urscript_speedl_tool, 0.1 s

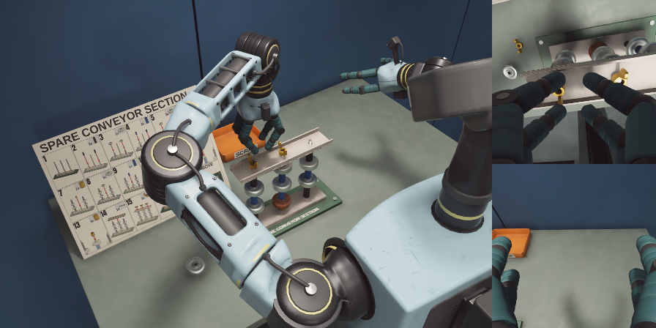R 281 657 1031, -47 44 77, 85 1 52, 112, tips 19 -66 131, 19 66 131, -19 66 131, -19 -66 131. L 3 671 800, -1 100 0, 93 1 36, 15, tips 18 16 131, 19 -16 131, -19 -16 131, -19 15 131. Base. Camera 941, -2 68 74, 100 4 0

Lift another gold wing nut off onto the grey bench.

speedl(in_tool([0.000, 0.000, 0.000, 0.00, 0.00, 0.00]), a=5) # right
rq_move(0) # right
set_thumb([0.000, 0.000, 0.000]) # right
set_index([0.000, 0.000, 0.000]) # right
set_middle([0.000, 0.000, 0.000]) # right
set_ring([0.000, 0.000, 0.000]) # right
speedl(in_tool([0.001, 0.133, 0.009, 0.00, 0.00, 0.00]), a=5) # left
rq_move(220) # left
set_thumb([0.000, 0.000, 0.000]) # left
set_index([0.000, 0.000, 0.000]) # left
set_middle([0.000, 0.000, 0.000]) # left
set_ring([0.000, 0.000, 0.000]) # left
set_base([0.000, 0.000, 0.00])
